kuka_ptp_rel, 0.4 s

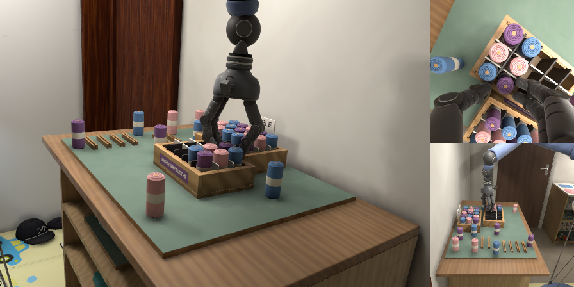R joints 104 27 -120 100 -67 9 24, 763 -132 100, -3 -3 -100, -74 68 1, 46, tips 0 -34 176, 15 36 178, -15 33 178. Torso joints 717. Base. Camera 479 -918 339, 29 92 -28, 96 -28 8

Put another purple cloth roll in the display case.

PTP_REL {A1 2.09, A2 -0.42, A3 2.20, A4 2.66, A5 -1.92, A6 1.40, A7 1.70}
GRIP(45.2)
SET_index({index_x 0.0, index_y -7.7, index_z -1.2})
